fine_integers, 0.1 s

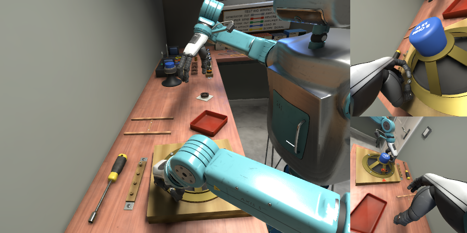R 459 -136 1063, 0 0 -100, 83 56 0, 81, tips 15 -1 124, 21 94 126, 4 95 126. L 594 206 876, 0 0 -100, -65 76 0, 2, tips 10 -35 106, 26 -59 107, 7 -44 76. Base. Camera 575 529 1310, -3 -85 -53, -99 10 -10
45853,-13604,106280,14741,27732,-20,8074,1460,-126,12424,2102,9419,12552,431,9478,12554,59445,20624,87604,10816,-29461,-37,225,1018,-3462,10574,2617,-5949,10738,677,-4426,7578,0,0,0

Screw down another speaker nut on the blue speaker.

45859,-13602,106280,14741,27733,-20,8092,1473,-161,12434,2104,9458,12556,436,9558,12550,59449,20600,87589,10808,-29477,-48,650,1918,-3162,10574,1717,-6249,10838,674,-4432,7506,0,-1,0
